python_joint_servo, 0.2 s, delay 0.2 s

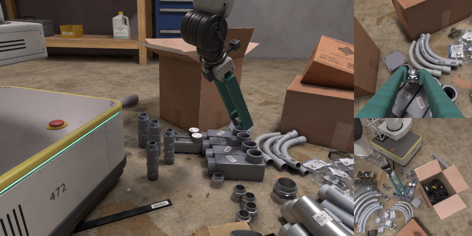R joints 62 63 133 -29 -53 -170, 558 -593 179, 57 -26 -78, -65 -72 -25, 38. Torso joints 110. Camera -346 -636 545, 88 28 -39, 31 -95 2
arm.servo_j([1.076, 1.107, 2.322, -0.502, -0.920, -2.960])
arm.gripper.move(0.038)
torso.move(0.110)

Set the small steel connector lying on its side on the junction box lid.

arm.servo_j([1.069, 1.113, 2.169, -0.809, -0.815, -2.951])
arm.gripper.move(0.000)
